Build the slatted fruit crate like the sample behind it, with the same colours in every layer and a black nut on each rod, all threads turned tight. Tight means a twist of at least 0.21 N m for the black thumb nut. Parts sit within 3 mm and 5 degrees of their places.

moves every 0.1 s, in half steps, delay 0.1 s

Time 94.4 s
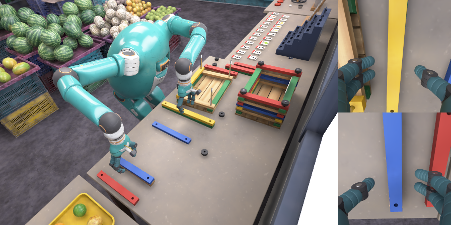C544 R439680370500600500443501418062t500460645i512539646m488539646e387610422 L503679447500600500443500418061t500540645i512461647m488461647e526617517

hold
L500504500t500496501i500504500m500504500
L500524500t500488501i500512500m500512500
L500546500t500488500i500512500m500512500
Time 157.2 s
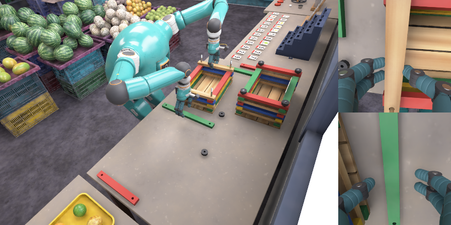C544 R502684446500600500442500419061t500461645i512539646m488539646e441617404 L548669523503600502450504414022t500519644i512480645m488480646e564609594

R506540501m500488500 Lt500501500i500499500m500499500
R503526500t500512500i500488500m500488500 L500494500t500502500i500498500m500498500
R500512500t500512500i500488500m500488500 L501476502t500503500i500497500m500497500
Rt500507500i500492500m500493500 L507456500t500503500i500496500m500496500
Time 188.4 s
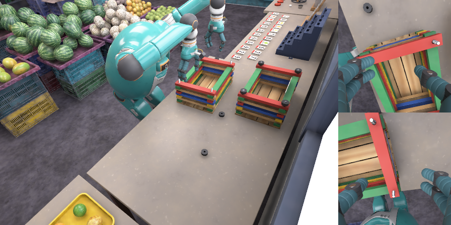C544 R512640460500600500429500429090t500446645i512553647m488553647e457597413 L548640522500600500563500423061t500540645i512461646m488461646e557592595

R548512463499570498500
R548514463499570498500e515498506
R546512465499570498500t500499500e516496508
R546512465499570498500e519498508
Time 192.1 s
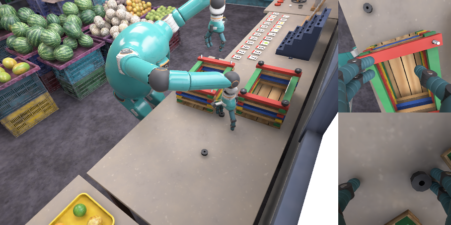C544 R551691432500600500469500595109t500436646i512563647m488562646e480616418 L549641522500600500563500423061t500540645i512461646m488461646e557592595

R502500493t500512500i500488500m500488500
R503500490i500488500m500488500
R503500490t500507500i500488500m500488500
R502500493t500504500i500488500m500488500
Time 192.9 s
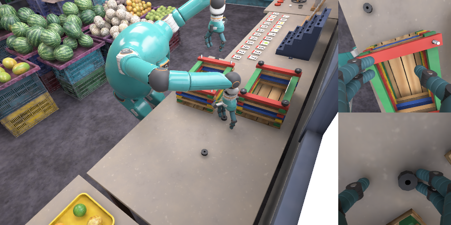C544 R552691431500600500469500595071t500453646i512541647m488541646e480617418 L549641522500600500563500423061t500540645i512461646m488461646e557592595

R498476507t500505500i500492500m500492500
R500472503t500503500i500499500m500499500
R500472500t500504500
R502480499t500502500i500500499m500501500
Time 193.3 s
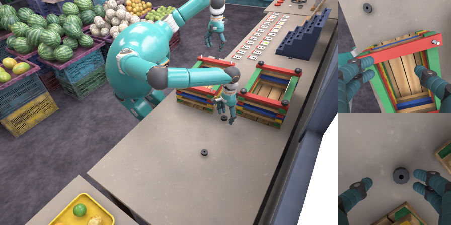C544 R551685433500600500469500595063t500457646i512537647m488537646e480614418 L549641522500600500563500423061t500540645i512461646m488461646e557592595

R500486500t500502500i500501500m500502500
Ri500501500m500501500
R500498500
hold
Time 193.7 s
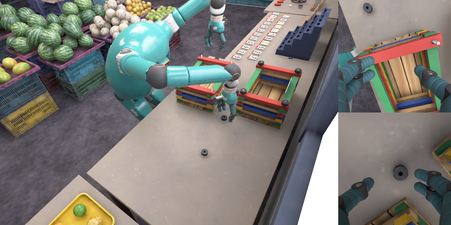C544 R551683433500600500469500595062t500459646i512538646m488539646e479613418 L549641522500600500563500423061t500540645i512461646m488461646e557592595

hold
R500474500 L503516520500488500500
R500446500500498500500 L509534544500476500500
R501420502499490498500 L510554563500468500500
R501412502500480500500 L512570571500462500500
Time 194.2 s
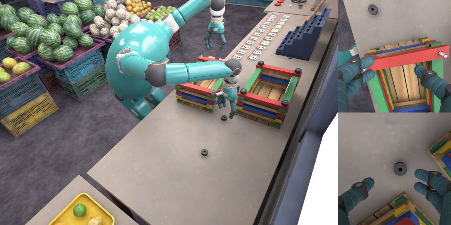C544 R551675433500600500467500594062t500459646i512539646m488539646e479611418 L550646528500600500572500431061t500540645i512461646m488461646e558594600

R501430502500458500500 L512580574500460500500e491530577
R500458503501440502500 L510582573500460500500e486528577
R498474504501432502500 L510584573500460500500
R498480504500430500500 L512582571501460502500
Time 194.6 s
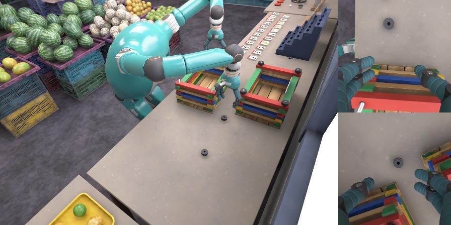C544 R551661433500600501432500573062t500459646i512539646m488539646e478605420 L553666546500600500591500459061t500540645i512461646m488461646e555603621

R500482503500428500500e500494503 L513576566500464500500
R501484504500428500500e500494503 L509566558500468500500
R499484506500430500500e502494503 L506548544500476500500
R498484504500430503500e502498503 L505530526500486500500
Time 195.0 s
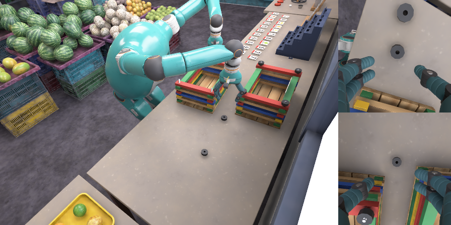C544 R551657434500600500406500533062t500459646i512539646m488539646e478605420 L555679558500600500598500481061t500540645i512461646m488461646e551608630

R500486503500430503500 L501514512
R500490503500428500500
R500494503502428499500 L500500500
R498496504500430500500
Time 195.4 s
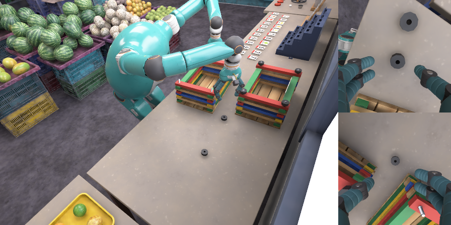C544 R551655435500600500402500480062t500459646i512539646m488539646e478605420 L555682560500600500599500485061t500540645i512461646m488461646e550609633

R498498504500430500500
R498504504501430502500
R500518503501430502500
R500536503500432500500
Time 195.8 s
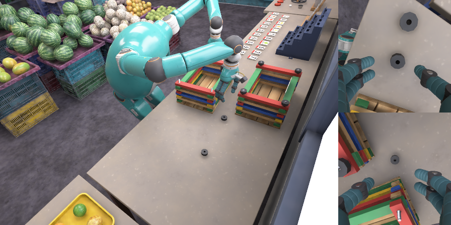C544 R550655436500600500426500433062t500459646i512539646m488539646e478607419 L555682560500600500599500485061t500540645i512461646m488461646e550609633

R500566503500446500500e497524490
R498590501500464500500
R498596501500482500500
R498586501500494500500
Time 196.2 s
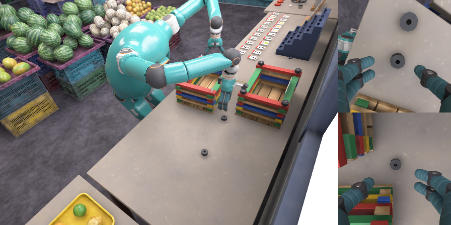C544 R550671436500600500454500411062t500459646i512539646m488539646e478612417 L555682560500600500599500485061t500540645i512461646m488461646e550609633

R500562503
R500538500
R500518500
hold
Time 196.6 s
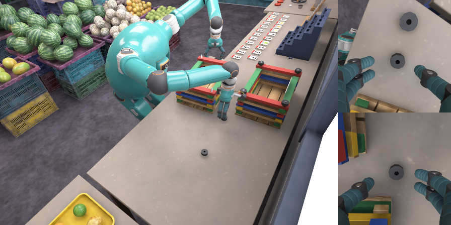C544 R550683436500600500455500411062t500459646i512539646m488539646e479619416 L555682560500600500599500485061t500540645i512461646m488461646e550609633

R500500500
hold
R499502498500498500500t500504499i500496500m500496500 L500504500500496500500t500496500i500504500m500504500
R500520497500488500500t500512499i500488500m500488500 L506524498500486500500t500488500i500512500m500512500
R501538494500478500500t500512500i500488500m500488500 L510544497500476500500t500488500i500512500m500512500
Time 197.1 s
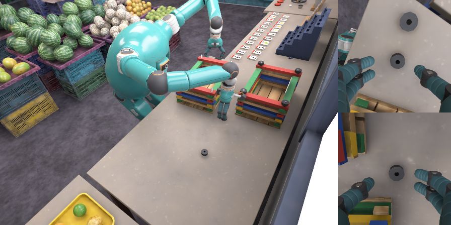C544 R550683436500600500455500411061t500460646i512538646m488538646e479619416 L555682560500600500599500486060t500539645i512462646m488462646e550609633

R502538496500474500500t500512500i500488500m500488500 L509542498500472500500t500488500i500512500m500512500
R502524499500476500500t500511500i500488500m500488500 L504528499500472500500t500489500i500512500m500512500
R500510500500484500500t500503499i500497499m500497499 L500512500500482500500t500493498i500505499m500505499
R500502500t500512496i500491497m500491497 Lt500497500i500502500m500502500
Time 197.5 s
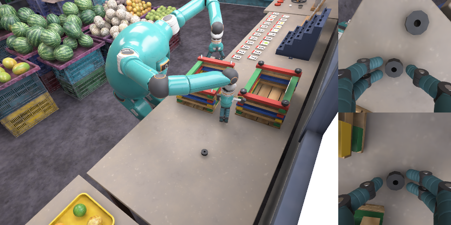C544 R550690435500600500473499404029t500476645i512522647m488522647e479623416 L557691560500600500600500507028t500523646i512478647m488478647e552612631

R500500500t500502500i500499500m500499500 L500500500t500496499i500503499m500503499
Rt500510498i500492499m500492499 Lt500489497i500509498m500509498
Rt500517494i500485496m500485496 Lt500499500i500501500m500501500
Rt500524489i500480493m500480493 Lt500493497i500506498m500506498
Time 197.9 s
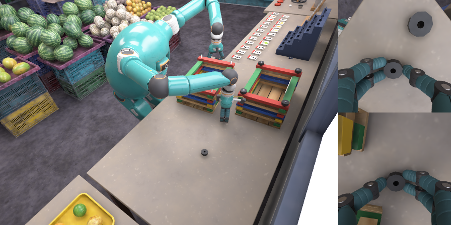C544 R550690435500600500474500403023t500480644i512520646m488520646e479623416 L557691560500600500600500508022t500519645i512480646m488480646e552612631

Rt500520491i500484494m500484494 Lt500485494i500511496m500512496
Rt500519492i500485495m500485495 Li500512496
Rt500516494i500487496m500487496
R500496500t500514494i500489496m500488496 L500496500t500487495
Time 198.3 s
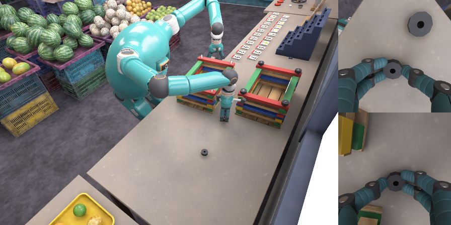C544 R550691435500600500474500403019t500482644i512517646m488518646e479623416 L557691560500600500600500508019t500517644i512481645m488481646e552612632

R500482500t500513495i500489496m500489496 L500480500t500488496i500510498m500511497
R500460500t500512496i500490497m500490497 L498458497500498500500i500509498m500510497
R500432500t500511496i500491497e497466502 L490434487502492499500t500489496
R500410500501496502500m500491497e495456506 L481416475502484499500t500490496i500508497m500509497e501484494
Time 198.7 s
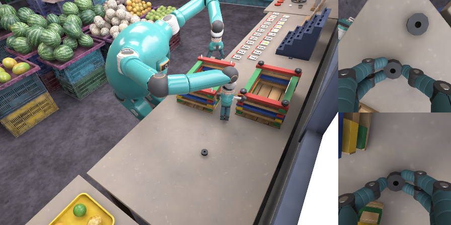C544 R550686435500600499474500403020t500481644i512518646m488518646e479621416 L557686559500600500600500508019t500518644i512481646m488481646e551611632

R495404504501478502500t500510496i500492497m500492497e495456506 L472410461500476500500t500491497i500507498m500508498e504464472
R489410509500458500500t500510497 L467412454501472502500t500492497i500506498m500507498
R487416513500444500500t500509497i500493498m500492498 L465412448500470500500t500493497i500505498m500506498
R485436514501436502500 L462420451501468502500
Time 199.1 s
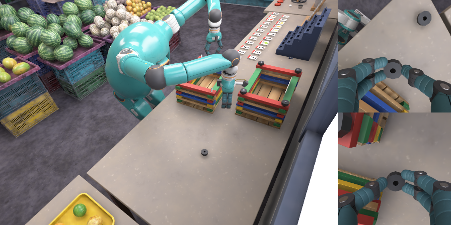C544 R549666436501600500490500400020t500481644i512518646m488518646e477612417 L551667552500600500597500524020t500518645i512481646m488481646e552603627

R485448514501434502500m500493498 L459422446500464500500t500494498
R483458513500434500500 L454430440500462500500t500493497e503450435
R483466513500434500500t500509497 L454446437500462500500t500492497i500506498m500507498e500450434
R484472515500432500500t500508497i500494498m500494498 L456464443500464500500t500491497
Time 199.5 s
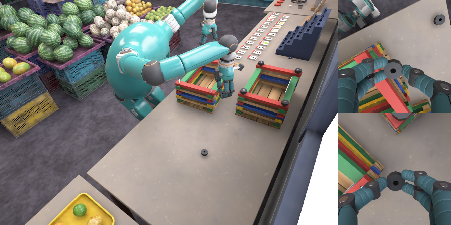C544 R546654440500600500539500408020t500481645i512518646m488518646e475608417 L542650540500600500587500549020t500518645i512481646m488481646e553593614

R487478515501432502500 L467478457498472501500t500490497i500507498m500508498
R484484515501434502500 L481486475498482501500
R484484515501434502500e494492499 L491494489
R484484515500434500500 L499498496500498500500
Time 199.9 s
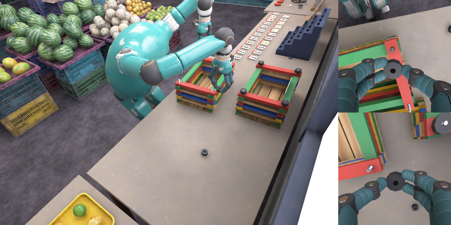C544 R542649443500600500579500439020t500481645i512518646m488518646e474607417 L534644531500600500575500566020t500518645i512481646m488481646e553587603

R485486514500434500500 Lt500492498i500506499m500507498
R485488514500434500500 Lt500493498
R485488514501440502500 Lt500494498i500505499m500506498
R487490513501448502500 Lt500494498m500505499
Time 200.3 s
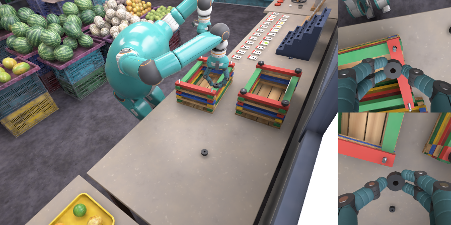C544 R539646446500600500599500484020t500481645i512518646m488518646e473607416 L534644530500600500574500567020t500518645i512481646m488481646e553587602

R492494509500464500500 Lt500495499i500503499m500504499
R495496504500478500500 Lt500496499
R498498501500488500500 Lt500497499i500502499m500503499
R498500501
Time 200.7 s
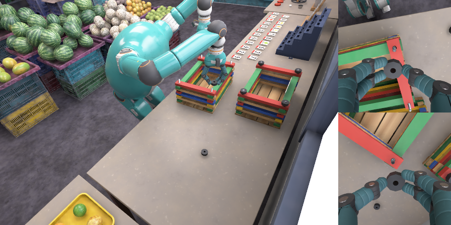C544 R536644448500600500599500514020t500481645i512518646m488518646e472607416 L534644530500600500574500567021t500519645i512481646m488480646e553587602

Lt500498499i500502499m500502499
R500500500
Lt500497498m500503499
Lt500495498i500503499m500504499
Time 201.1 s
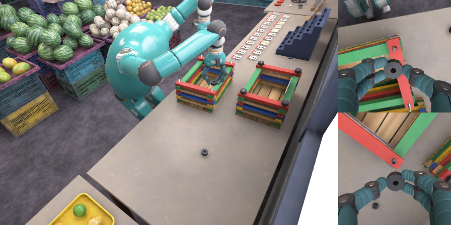C544 R536644448500600500599500516020t500481645i512518646m488518646e472607416 L534644530500600500574500567022t500519645i512481646m488480646e553587602

Lt500493498i500504499m500505499
Lt500492497i500506498m500507498
L498502501t500491497
R498508507 L494508505
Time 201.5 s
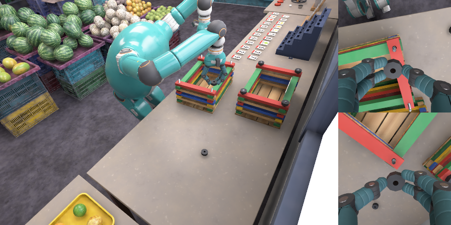C544 R536644448500600500599500515020t500481645i512518646m488518646e472607416 L534644530500600500574500567020t500518645i512481646m488481646e553587602

R497516515 L490516510t500492498
R496522518 L488522514t500493498
R496524518e500500500 L489526516
R497522512 L493524510i500505499m500506498
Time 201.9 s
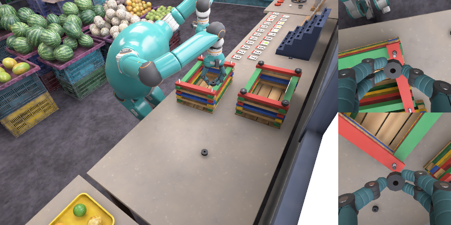C544 R536647450500600500599500515020t500481645i512518646m488518646e473608415 L532647532500600500574500567020t500518645i512481646m488481646e553587604

R498518507 L495518504t500494498
R498514501 L498512501i500504499
R500508500 L500508500t500495498m500505499
R500506500 L500508500
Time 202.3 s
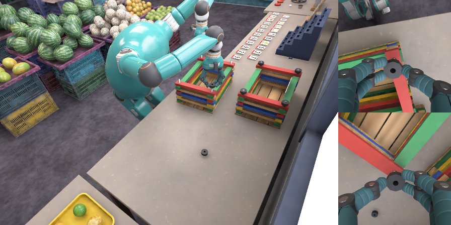C544 R535651452500600500599500515020t500481645i512518646m488518646e472609415 L531651533500600500574500567020t500518645i512481646m488481646e554589605

R500508500 L498508501
R500510500 L498510501
R500512500 L500512500
hold
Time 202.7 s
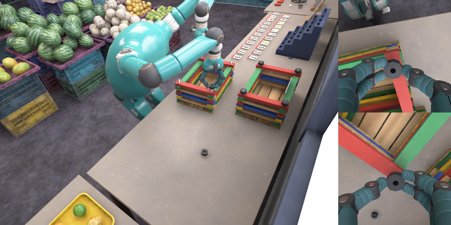C544 R535653452500600500599500515020t500481645i512518646m488518646e472609415 L531653533500600500574500567021t500519645i512481646m488481646e554589604

hold
hold
R500504500500502500500t500510497i500492498m500492497 L500504500500502500500t500492497i500506498m500507498
R500508500500504500500i500492497m500491497 L500508500498504501500t500491497
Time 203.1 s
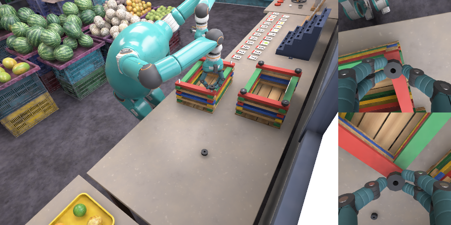C544 R535654452500600500599500515021t500480645i512518646m488518646e472610415 L531654533500600500574500567021t500519645i512481646m488481646e555590604

R500512500500504500500t500511496 L500512500498504501500
R500510500 L500510500i500506498
R500510500t500510496m500492497 L498510501
R500508500500504500500 L498508501500504500500
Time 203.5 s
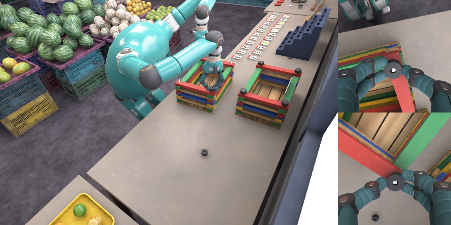C544 R535656452500600500599500513020t500480645i512518646m488518646e472611414 L531656533500600499576501565020t500518645i512481646m488481646e555591604

R500504500500524500500 L500504500500524500500
R500504500500548500500t500512496 L499504498503548500500e504502495
R500504500500576500500t500513495i500492497m500491497 L499504498503576500500
R500504500500598500500t500514495i500491497e497488502 L499504498500600500500
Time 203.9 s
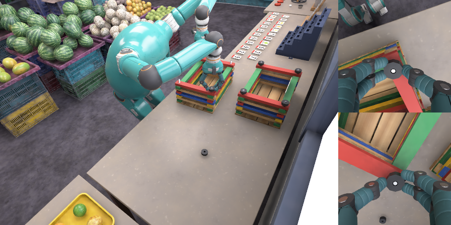C544 R535656452500600500600500495020t500480645i512517645m488517646e472611414 L532657533500600500586500551020t500519645i512482646m488481646e556592604

R500504500500608500500m500490497 L499504498498610501500
R500504500500610500500 L499504498500612500500i500505499e511516494
R500504500500610500500 L498504497500612500500
R500504500500612500500 L496504498500612500500
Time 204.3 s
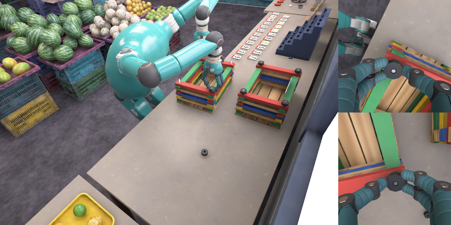C544 R536656453500600500561500420020t500481644i512517645m488518646e472608415 L532657533500600500594500465020t500519645i512482646m488482646e558596603

R500504500500610500500e498488504 L496504498500610500500
R500504500500610500500 L496504498500612500500e508516494
R500504500500610500500 L494502499500612500500
R500504500500610500500 L494504499500612500500
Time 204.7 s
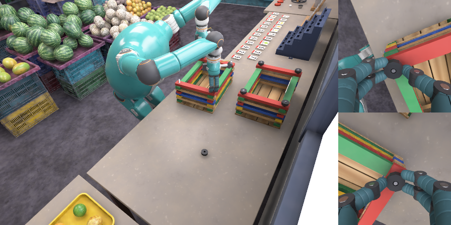C544 R536656453500600500493500400020t500481644i512518645m488518646e471605416 L532657533500600500547500412020t500519645i512482646m488482646e560599602

R500504500500610500500 L494504499501612502500
R498504501500610500500e496484505 L494502499501612502500e510518493
R498504501500610500500 L494502502498612501500
R498504501500610500500 L494504502498612501500
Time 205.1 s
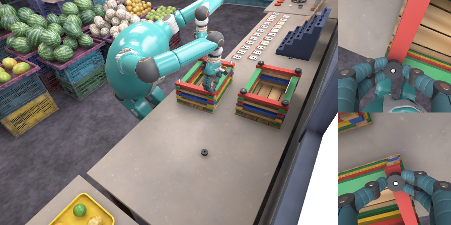C544 R536656452500600500422500438020t500481644i512518646m488518646e471603416 L531657532500600501467501406020t500518645i512482646m488481646e562603600

R500504500500610500500 L497504502500612500500e508518497
R500504500500610500500 L497502502500612500500t500492498
R498502501500610500500t500512496i500491498e496484505 L497502502500610500500
R498502501500610500500 L497504502501610502500t500493498
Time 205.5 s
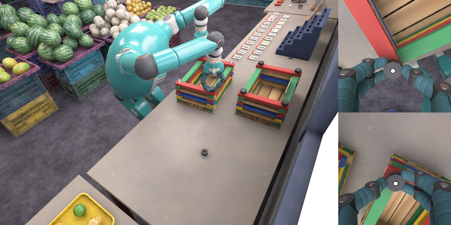C544 R536656452500600500401500515020t500481644i512518646m488518646e470601417 L531657533501600500408501461020t500518645i512481646m488481646e563607599

R498504501499610498500 L498504504501612502500i500505499m500506498
R500504500500610500500m500491497e498484507 L500502503498612501500t500494498e503522498
R500504500500610500500t500511496i500492497 L500502503498612501500t500495498i500504499m500506498
R500502500500610500500m500492498 L500502503500612500500
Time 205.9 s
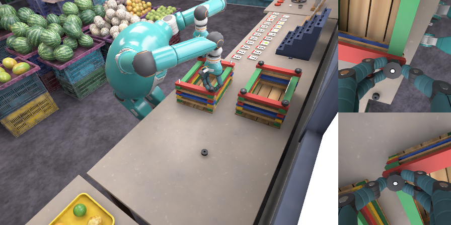C544 R536656452500600500444500583020t500481645i512518646m488518646e469597418 L531657533501600500409501541020t500518645i512481646m488480646e565612598

R500504500500610500500 L500504500500612500500m500506499e507524492
R500504500499612498500 L500502500501612502500m500506498
R500502500499610498500 L500502500501612502500
R500502500500602500500 L500502500500604500500t500494498i500505499m500507498
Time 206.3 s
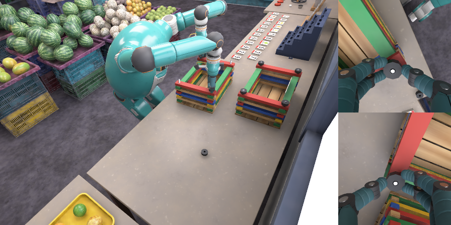C544 R535657452500600500533500594020t500481645i512518646m488518646e468593420 L531657534500600500480500598020t500518645i512481646m488480646e567619596

R500502500500564500500 L500502500500564500500t500493498e504516495
R500502500500524500500e499494506 L499502498500524500500t500492497
hold
hold
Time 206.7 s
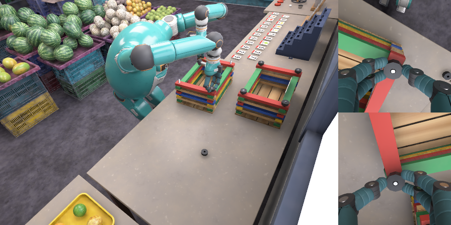C544 R535657452500600500566499575020t500481645i512518646m488518646e468592420 L531657534500600499518500598020t500518645i512482646m488481646e567621596

R502502499498496501500t500508497i500495499m500494498 L497502500500496500500t500495498i500503499m500505499
R502502499498494501500t500503499i500498499m500498499 L497502500500494500500t500498500i500501500m500502500
R499502498500492500500t500499500i500501500m500501500 L497502500501492502500t500501500i500499500m500499500
R499504498500486500500t500498500i500502500m500502500 L497502500501486502500t500502500i500498500m500498500
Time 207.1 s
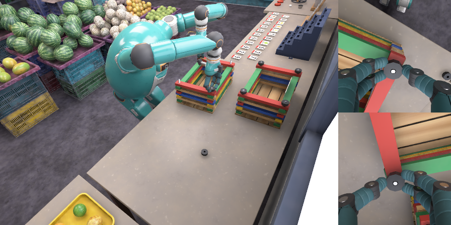C544 R535657452500600500565500576021t500480645i512518646m488518646e468592421 L531657534500600499517501599021t500519645i512482646m488481646e567621596

R502502499500466500500t500497500i500503500m500504500 L497502500500466500500t500503500i500496500m500497500
R500502500500442500500t500497500i500503500 L498502501500444500500t500503500i500495500m500496500e498484507
R500500500500416500500 L500500500500422500500t500503500
R500500500501398502500m500502500 L499500498500406500500t500503500i500498500e495476509
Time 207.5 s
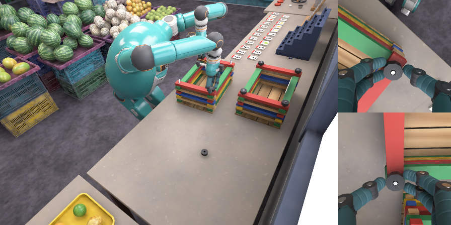C544 R535657452500600500543500590027t500477645i512521646m488521646e468593420 L531657534500600500492500600027t500522645i512478646m488478646e567620596

R503500500501390502500t500499500i500501500m500502500 L499500498500400500500i500499500
R503500500500388500500i500502500e505512496 L499498498500400500500
R501500502500388500500t500499501 L500500500500400500500e492472509
R500500500500388500500m500501501 L500500500500398500500
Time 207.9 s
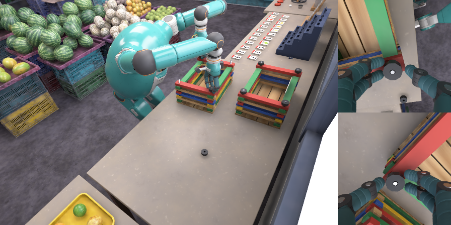C544 R536657452500600500465500594030t500476645i512523646m488523646e469597418 L530657533500600500427501569032t500525645i512476646m488476646e566615598

R500500500500388500500i500501501 L499500498500398500500
R501500502501388502500t500499500 L500500497500400500500
R501500502501388502500e503510498 L500500497500400500500e494478502
R501500502500388500500 L500500497500398500500
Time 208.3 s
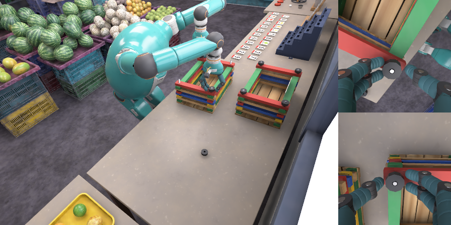C544 R536657452500600500407500536033t500475646i512525647m488525647e470600417 L530657533501600500400501499032t500525645i512476646m488476646e564610599

R498500501500388500500 L502500499500398500500
R498502501500388500500 L502500499501400502500e493480508
R501502502500388500500 L502500499500400500500
R498500501501386502500e500508497 L502500499500400500500
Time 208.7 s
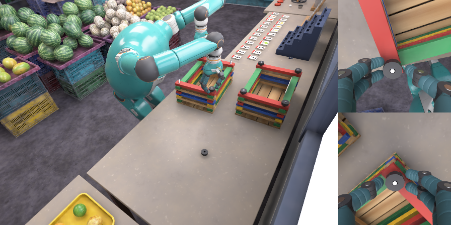C544 R536657452500600500411500454033t500474646i512525647m488525647e471603416 L531657533500600500428500430032t500525645i512476646m488476646e563606600

R498500501501388502500 L503500500500400500500
R500498500500388500500 L503500500500398500500e489478506
R500500500500388500500 L502500499502400499500
R497500500501388502500 L500500500500400500500
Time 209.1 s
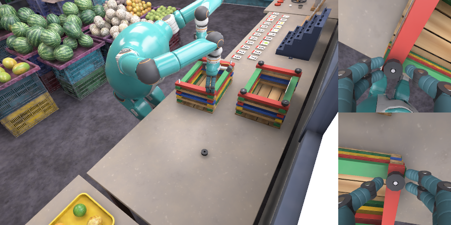C544 R536657453500600500476500403033t500474646i512525647m488525647e471605416 L531657533500600500496500400032t500525645i512476646m488476646e561602601

R498500501501388502500e500508497 L501500502500400500500
R500502500500388500500 L502500503501398502500
R500500500500388500500 L501498502500398500500e489480506
R499500498501388502500 L501500502500400500500
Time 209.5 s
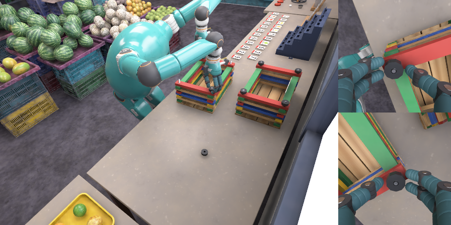C544 R535657453500600500557500418033t500474646i512525647m488525647e472608415 L531657533500600500566500425032t500525645i512476646m488476646e559599602

R499500498501388502500e500508497 L501500502500400500500
R499500498500390500500 L501500502500402500500
R500500500500406500500 L501500502502414499500
R500502500500430500500 L500500500500432500500e491486502
